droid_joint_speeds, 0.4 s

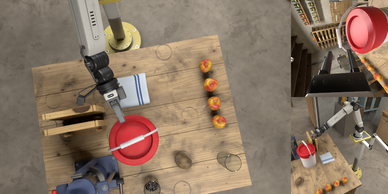R joints 3 18 107 -48 -19 130, 705 11 350, 91 19 -36, -35 -7 -93, 38. Camera 729 85 1043, -10 2 -99, 18 98 0

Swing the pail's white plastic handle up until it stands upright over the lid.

done
